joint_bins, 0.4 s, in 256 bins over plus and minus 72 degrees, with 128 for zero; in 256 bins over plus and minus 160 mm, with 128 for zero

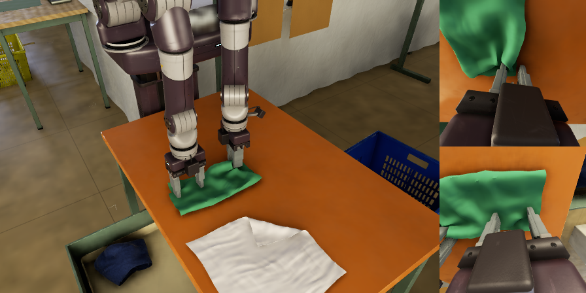R joints 0 58 21 106 3 -5 -2, 369 -188 814, 0 0 -100, -1 -100 0, 60. L joints -36 56 25 92 -1 6 -63, 351 -20 818, 0 0 -100, -99 17 0, 26. Torso joints 808. Base. Camera 992 -461 1481, -67 41 -62, 54 84 -3

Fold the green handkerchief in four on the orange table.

128 128 128 128 128 128 128 163 128 128 128 128 128 128 128 72 128 128 128 128
